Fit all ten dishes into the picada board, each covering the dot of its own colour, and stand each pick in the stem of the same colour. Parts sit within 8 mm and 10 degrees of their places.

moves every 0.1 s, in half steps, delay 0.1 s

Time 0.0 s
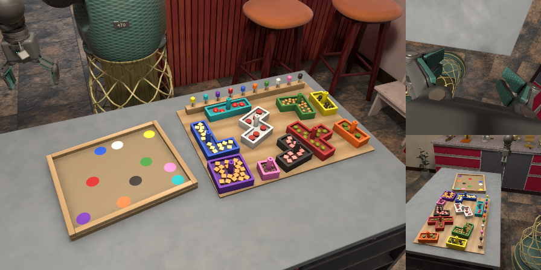C544 R376648458500600501403500477112e279549513

hold
B502500504
B506500514
R502500499 B511500527
R506502498 B516501540
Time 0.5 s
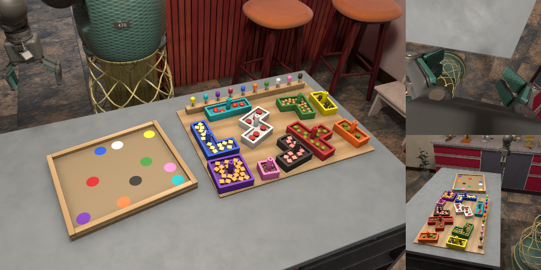C544 R381648456500600501403500474112e280549510

B521501552
R506500498 B525501560
B529502568
B531502575
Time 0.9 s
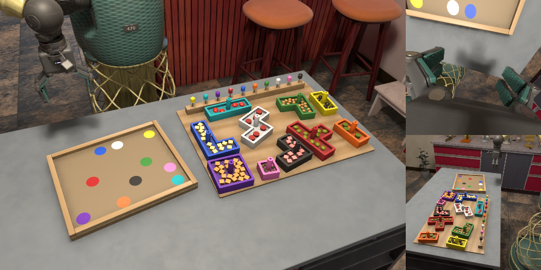C544 R410648444500600501409500459112e300549484

B532502576
B531502574
B530502571
B528502566
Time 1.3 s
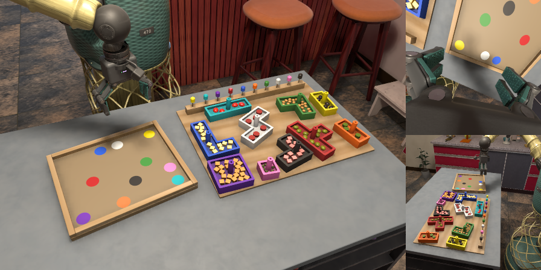C544 R452648436500600501420500440112e336549451

B524502557
B520501547
B515501534
B509501522
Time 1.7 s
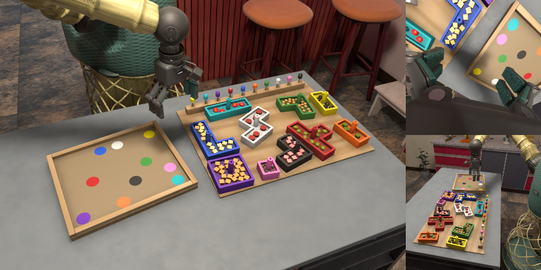C544 R483648436499600501431500428112e369548431

R496500501
R494498500
hold
hold
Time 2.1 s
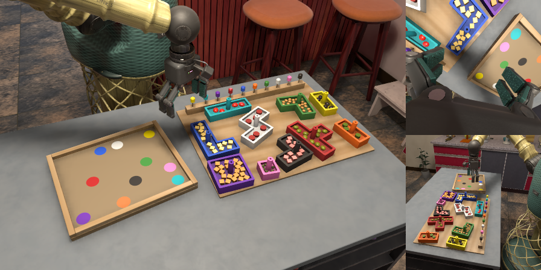C544 R487648437500600501433500426112e376549427

hold
hold
R500500500500500500460
R510502492500500500460
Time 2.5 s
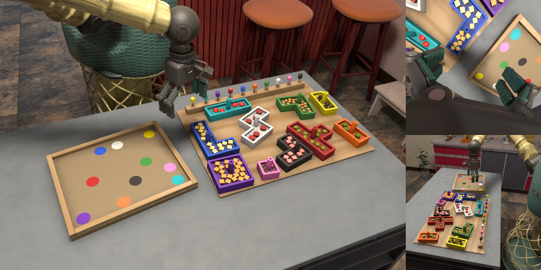C544 R488648437500600501433500426112e376549427

R521506483500500500460
R538512465500498500460
R555520448500496500460e555510482
R572528432500494500471e572518476
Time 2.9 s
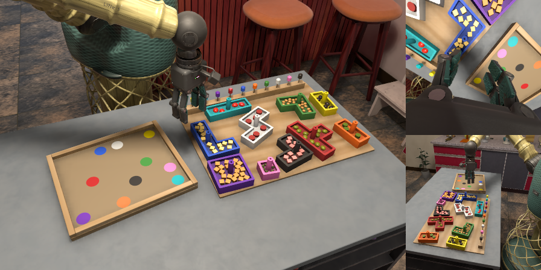C544 R493650431499600501434500425057e381549426

R583534422500492500500e585522475
R588536418499492498500e589526475
R585536421497492499500e584530477
R570532433497494499500
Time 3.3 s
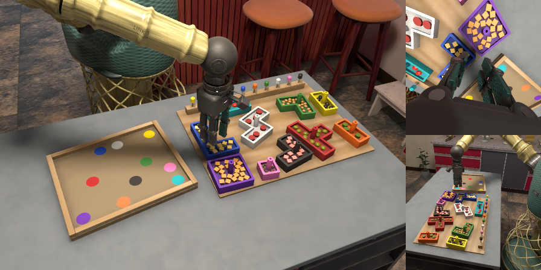C544 R511657414499600502438501422032e398553421

R555530448499496498500
R533524465
R518518480
R510510492
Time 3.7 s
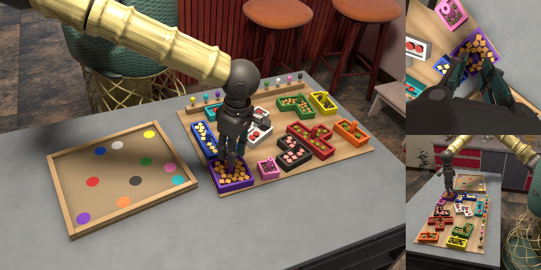C544 R521664404499600502440501420032e411559418

R504506499
hold
hold
hold
